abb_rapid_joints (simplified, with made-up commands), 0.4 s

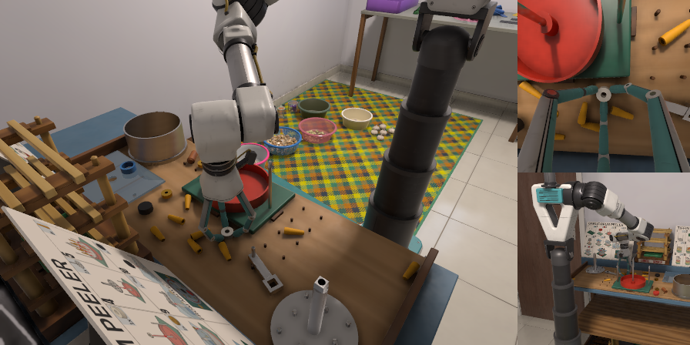R joints 48 33 -79 82 57 -81 -7, 539 -213 26, -9 -10 -99, 53 84 -13, 25, tips 0 -19 200, 17 10 200, -17 10 200. Torso joints 540. Base. Camera 866 172 567, -60 -53 -60, -65 76 -2
MoveAbsJ [48.3,32.7,-78.9,82.2,57.1,-81.5,-6.6], v10, fine, tool0;
g_MoveTo 25.2;
Set_thumb [0.0,-18.6,199.7];
Set_index [16.7,9.5,199.6];
Set_middle [-16.6,9.6,199.8];
Set_torso [540.3];
Set_base [0.0,0.0,0.0];

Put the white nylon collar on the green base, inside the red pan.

MoveAbsJ [48.3,32.7,-78.9,82.1,57.1,-81.4,-6.6], v10, fine, tool0;
g_MoveTo 6.6;
Set_thumb [0.0,-4.7,194.9];
Set_index [-0.8,0.0,192.7];
Set_middle [1.2,-0.9,192.9];
Set_base [0.0,0.2,0.0];
